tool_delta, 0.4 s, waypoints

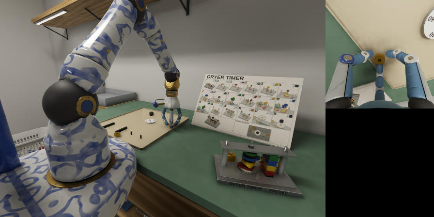R 45 300 724, 0 100 0, 6 0 100, 36, tips 0 -26 147, 23 13 146, -23 13 146. Base. Camera 320, 0 29 96, 100 0 0

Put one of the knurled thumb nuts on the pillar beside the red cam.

R500500500500500500491t500505500i496498500m504498500 B500500500
